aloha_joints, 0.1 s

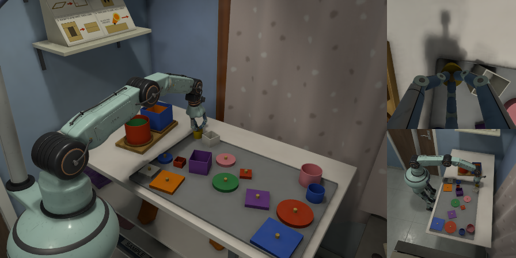R joints -5 70 37 0 57 114, 740 63 65, 19 3 -98, -33 -94 -9, 8, tips 0 -12 146, 11 6 146, -9 6 145. Torso joints 314. Base. Camera -357 -767 862, 68 53 -51, 61 -79 -2
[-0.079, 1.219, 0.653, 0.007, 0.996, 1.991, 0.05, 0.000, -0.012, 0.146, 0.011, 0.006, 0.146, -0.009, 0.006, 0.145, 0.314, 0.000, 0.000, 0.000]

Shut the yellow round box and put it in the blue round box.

[-0.079, 1.233, 0.652, 0.008, 0.980, 1.990, 0.00, 0.000, 0.000, 0.140, -0.004, -0.003, 0.136, 0.004, -0.001, 0.137, 0.314, 0.000, 0.000, 0.000]
